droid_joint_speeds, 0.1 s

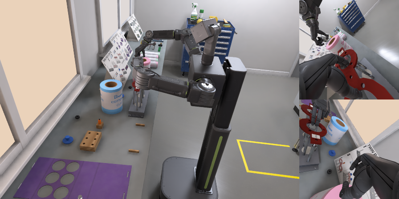R joints -30 108 20 79 138 -57 -56, 503 -481 1046, 0 0 -100, 77 64 0, 20, tips 14 16 91, 14 61 91, 5 36 62, -9 33 56, -18 33 50. L joints 97 0 -98 80 105 -46 -15, 453 -198 1005, 4 0 -100, 1 100 0, 64, tips 13 -1 105, 20 -77 105, 6 -77 105, -9 -36 47, -18 -35 43. Torso joints 720. Base. Camera 267 1166 1735, 7 -84 -55, -99 -12 5

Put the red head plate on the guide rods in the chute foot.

[0.00, 0.00, 0.00, 0.00, 0.00, 0.00, 0.00, 0.75, 0.000, 0.000, 0.000, 0.000, 0.000, 0.000, 0.000, 0.000, 0.000, 0.000, 0.000, 0.000, 0.000, 0.000, 0.000, -0.04, -0.02, -0.02, -0.02, -0.03, 0.03, 0.00, 0.40, 0.000, 0.000, 0.000, 0.000, 0.000, 0.000, 0.000, 0.000, 0.000, 0.000, 0.000, 0.000, 0.000, 0.000, 0.000, 0.000, 0.000, 0.000, 0.00]
